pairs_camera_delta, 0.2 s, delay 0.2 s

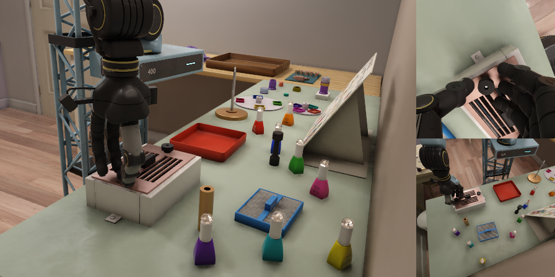R -160 55 693, -7 93 37, -51 -35 78, 37, tips 0 -30 176, 30 26 178, 0 30 178, -30 26 178. Camera 407, 6 -93 -36

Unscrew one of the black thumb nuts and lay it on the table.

position x=+1 y=-2 z=+2 rotation rx=-2.3 ry=+37.3 rz=+14.5 grip=-3 thumb thumb_x=+0 thumb_y=+0 thumb_z=+0 index index_x=+0 index_y=+1 index_z=-1 middle middle_x=+0 middle_y=-3 middle_z=+0 ring ring_x=+0 ring_y=+1 ring_z=+1
